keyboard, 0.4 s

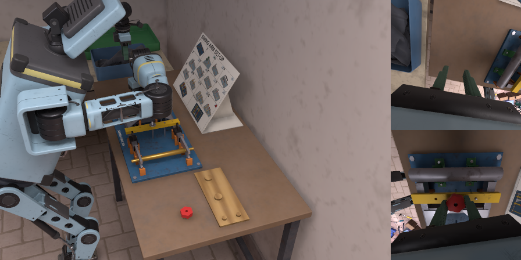R -199 933 1448, 0 100 1, 85 0 52, 40. L -310 854 1726, 0 100 0, 33 0 -94, 36. Base. Camera 1036, 1 60 80, 100 -2 0

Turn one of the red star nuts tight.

R> e48 x9
